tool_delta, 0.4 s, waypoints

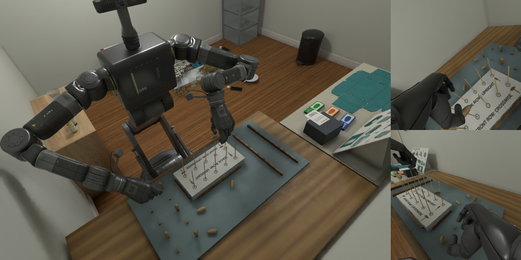R -235 777 449, 32 82 48, 84 0 -55, 19, tips 16 23 106, 17 70 107, 6 44 74, -10 40 66, -21 39 59. L 22 692 600, -10 99 -8, -39 4 92, 19, tips 17 -23 106, 17 -71 107, 7 -44 74, -10 -40 66, -22 -40 58. Base. Camera 878, -7 72 69, 100 10 0

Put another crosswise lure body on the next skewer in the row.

R500500500500500500501t500500500i499500500m500500500r500500500l500500500 L500461501501496552501t500500500i500500500m500500500r500500500l500501502 B500500500
